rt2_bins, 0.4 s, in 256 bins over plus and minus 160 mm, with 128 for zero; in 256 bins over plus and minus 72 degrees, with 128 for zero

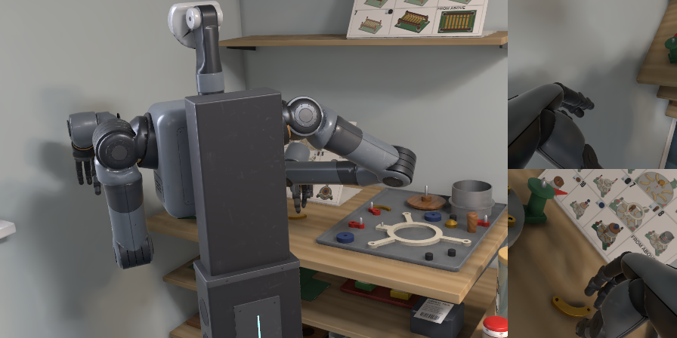R 425 -369 849, 0 1 -100, 82 -58 -1, 28, tips 17 23 125, 26 73 126, 6 61 122, -13 40 67. L 434 259 1027, 0 0 -100, -100 0 0, 96, tips 17 13 122, 29 -106 123, 6 -107 125, -18 -107 121. Base. Camera -1263 365 1530, 91 -31 -29, -35 -94 -7

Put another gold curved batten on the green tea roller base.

0 128 128 128 128 128 128 68 129 109 125 130 144 126 128 120 102 128 128 128 128 128 128 128 128 128 0 128 128 128 128 128 128 128 128 128 128 128 128 128 128 128
